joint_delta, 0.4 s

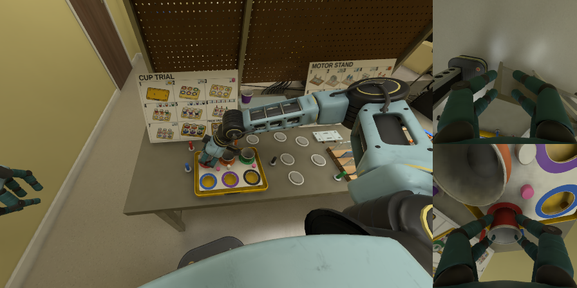R joints 93 49 -113 117 -103 47 102, 448 -86 58, 21 36 -91, -87 50 0, 32, tips 19 -25 131, 19 24 131, -19 25 130, -19 -25 130. L joints 82 86 -78 109 -89 94 32, 410 421 161, 0 0 -100, 98 17 0, 24, tips 19 20 131, 19 -20 131, -19 -20 131, -19 20 131. Torso joints 673. Base. Head -18 52. Camera 125 -22 566, 58 -19 -79, -31 -95 0

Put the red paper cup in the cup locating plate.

R491497496496487494504485t500503500i500494499m500495499r500506499 Lm500500500r500500500
